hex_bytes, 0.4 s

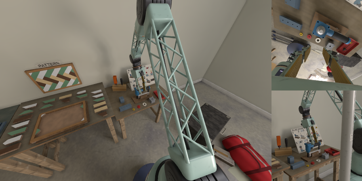R 71 650 752, 23 94 -24, 74 -1 67, 59. Base. Head -18 41. Camera 867, 0 66 75, 100 0 0

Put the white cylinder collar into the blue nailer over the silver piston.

7A084EB7B880AB5A3DA98800800800800800
